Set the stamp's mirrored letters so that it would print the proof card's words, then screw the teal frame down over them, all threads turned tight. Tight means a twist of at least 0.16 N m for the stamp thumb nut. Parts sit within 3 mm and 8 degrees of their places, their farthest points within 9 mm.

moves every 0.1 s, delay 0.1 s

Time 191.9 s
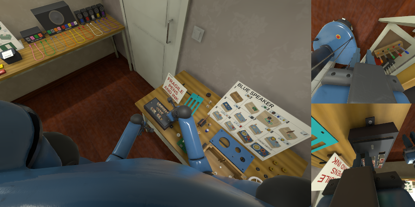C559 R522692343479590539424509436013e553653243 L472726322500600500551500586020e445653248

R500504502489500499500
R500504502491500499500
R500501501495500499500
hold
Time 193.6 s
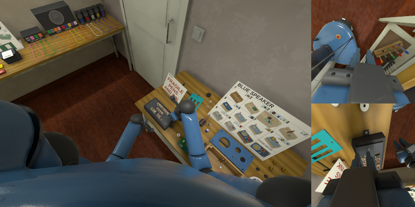C559 R530685330485597521420501440020e554653242 L472726322500600500551500586020e446653248

R539505467492508495500
R543506472492508495500
R546507477492508495500
R547508482492507495500
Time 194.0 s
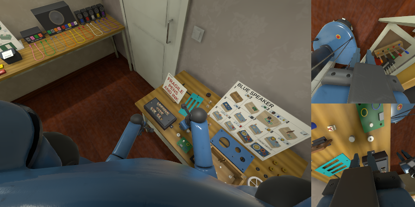C559 R548687316494599511414500450026e555653233 L472726322500600500551500586020e445653248

R548509488493506496500
R544510493494505497500
R536511497496504498500
R523512500498502498500
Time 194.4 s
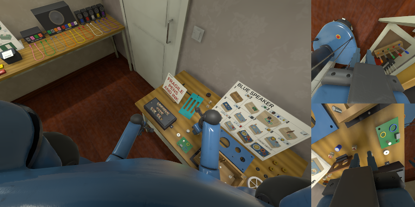C559 R566691312499600502410500457026e554653234 L472726322500600500551500586020e445653248

R511511500499501498500
R504507500
R501503500
R500501500500500500500
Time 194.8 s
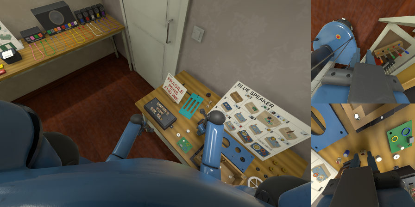C559 R572695311501600500409501459026e554653235 L472726322500600500551500586020e445653248

hold
hold
R500509502
R501517503500499500500
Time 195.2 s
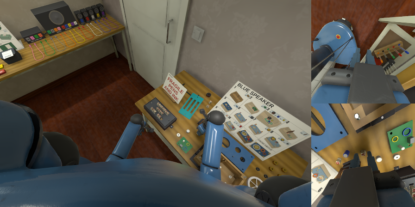C559 R572696312500600500409500459026e554653235 L472726322500600500551500586020e445653248

R501517501
R500513500500500500497
R500508500
R500504500
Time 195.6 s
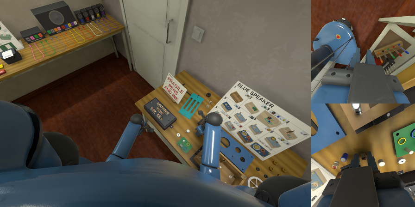C559 R572703312500600500409500458026e554653235 L472726322500600500551500586020e445653248

hold
hold
R500500500500500500497
hold
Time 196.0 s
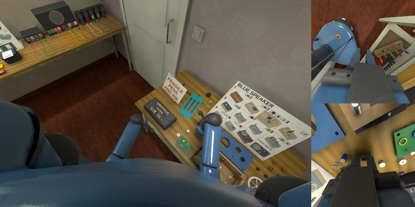C559 R572704312500600500409500458020e554653235 L472726322500600500551500586020e445653248

R500499500500500500497
hold
R500500500500500500497
hold
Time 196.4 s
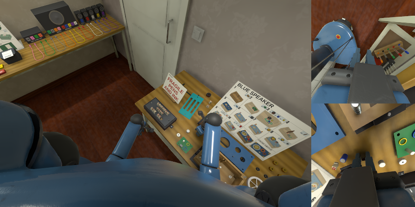C559 R572704312500600500409500458014e554653235 L472726322500600500551500586020e445653248

R500500500500500500497
hold
R500498500
R500491500
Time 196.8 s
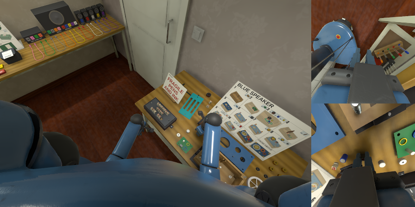C559 R572704312500600500409500458013e554653235 L472726322500600500551500586020e445653248

R498483499
R485477497500499501500
R471475496501497502500
R460479496501496502500
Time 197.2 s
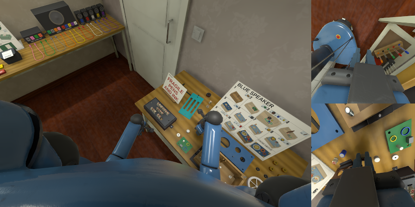C559 R568696311500600500410500457013e554653235 L472726322500600500551500586020e445653248

R455483498501495503500
R453486502501494504500
R452487506501494504500
R452488512502494504500
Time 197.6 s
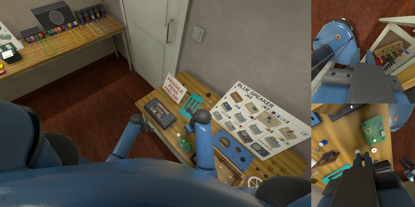C559 R545687312495600502414497449013e555653235 L472726322500600500551500586020e445653248

R453490516502493505500
R454491521501493505500
R457491525501494505500
R460493528501494504500
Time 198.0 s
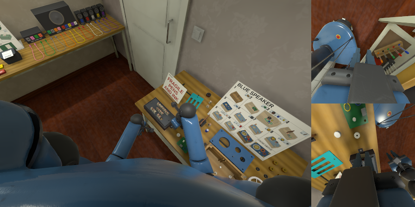C559 R527684319489599504419493441013e553653243 L472726322500600500551500586020e445653248

R464495530501495503500
R471498527501497503500
R478501522501498502500
R487504514
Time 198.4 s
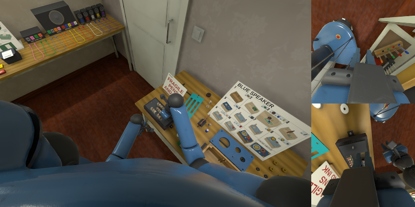C559 R513682331485599504424491436013e548651256 L473726322500600500551500586020e446653247

R495506507500499501500
R499506503
R500503501
hold
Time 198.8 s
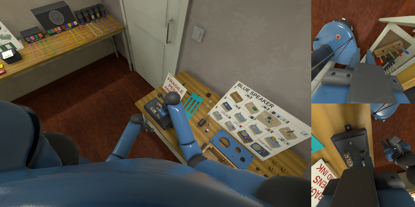C559 R510685334484599503425490435013e546650260 L472726322500600500551500586020e445653248

hold
R500500500
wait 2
R500508500
R500516500501500500500
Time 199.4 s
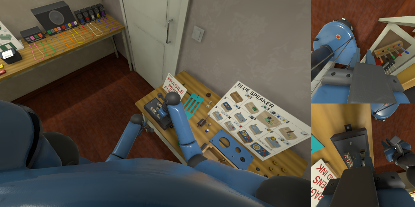C559 R510686334484599504425490435013e546650260 L472726322500600500551500586020e445653248

R500514499
R500509499
R501506500
R501503500
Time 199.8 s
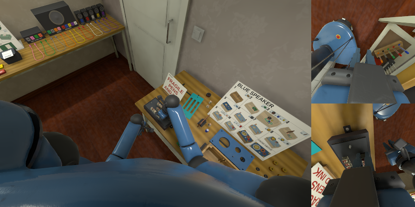C559 R511691334484599504425491435013e547650258 L472726322500600500551500586020e445653248

R502501500
R502501500500500499500
R500501500499500495500
R499502500497500491500
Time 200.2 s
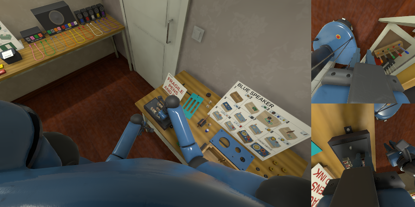C559 R511692334487599504424493435013e546650259 L472726322500600500551500586020e445653248

R498504500497500490500
R498504500498500491500
R499501500499500494500
hold
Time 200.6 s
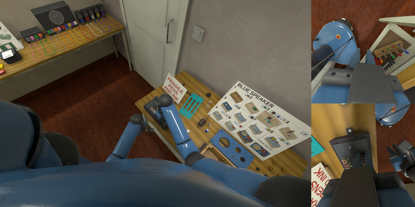C559 R510693334500600500424500435013e544649262 L472726322500600500551500586020e446653248

hold
R500500500500500501507
hold
hold
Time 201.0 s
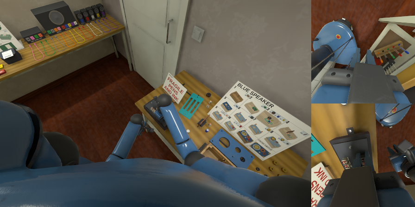C559 R510693334500600500424500435013e543649263 L472726322500600500551500586020e445653248

hold
R500499500
R501491500
R506482503500497499500
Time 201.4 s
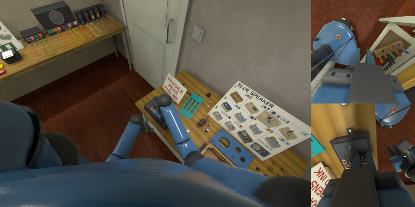C559 R510692334500600500424500435020e543649263 L472726322500600500551500586020e445653248

R523480512499487499500
R540484520499478499526
R549489525499471499500
R551494526499466498500
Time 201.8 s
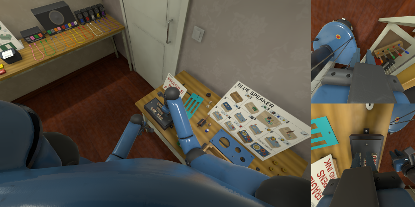C559 R523685341501600500442500419020e545648267 L473726322500600500551500586020e446653248

R547498524499464498500
R542499522500464498500
R540500520500464498500
R539501520500464498500
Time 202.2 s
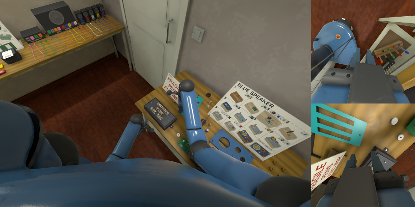C559 R543684351503600500492500400046e550645274 L472726322500600500551500586020e445653247

R539502521501464498500
R541504522501464498500
R546507524501465498500
R548510525502467498500
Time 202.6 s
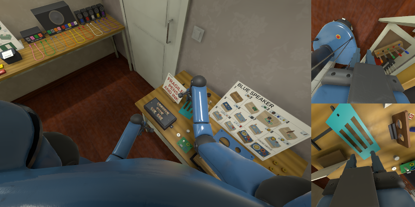C559 R562686361505600503546500411046e555643280 L472726322500600500551500586020e445653248

R542514523502472498500
R534517518501479498500
R520517511501487499500
R507515504501493500500
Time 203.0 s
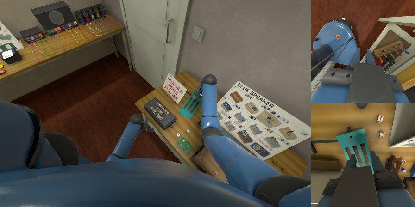C559 R579692370505600506576500434046e562638287 L472726322500600500551500586020e445653247

R501509501
hold
R499500500
hold
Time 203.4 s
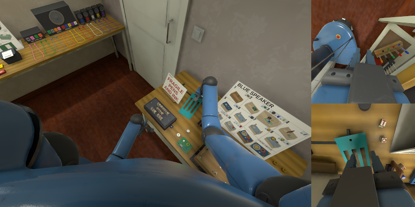C559 R580696371505600507578501438046e563638288 L472726322500600500551500586020e446653248

hold
hold
R499509501
R499517502499500499500
R499517501
